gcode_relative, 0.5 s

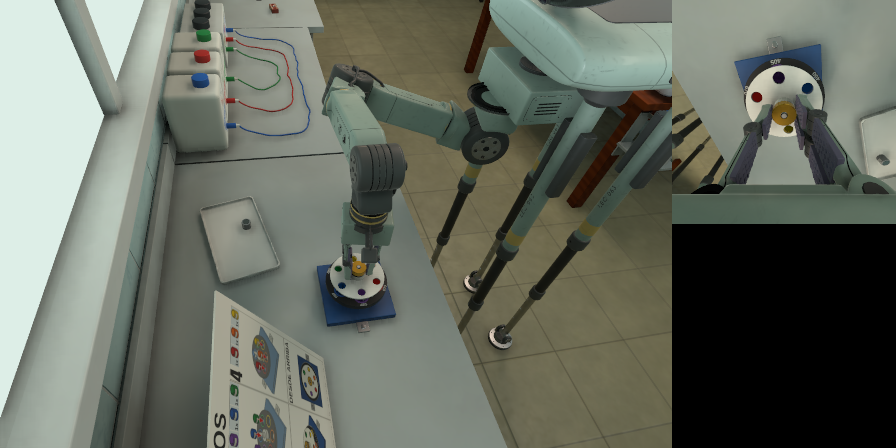R 602 310 917, 0 0 -100, 98 -18 0, 28. Base. Camera 764 739 1541, -16 -65 -75, -98 18 6

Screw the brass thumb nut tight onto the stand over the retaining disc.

G91 G1 X-0.5 Y0.1 Z-0.1 A0.2 B-0.1 C-56.2 S18.3
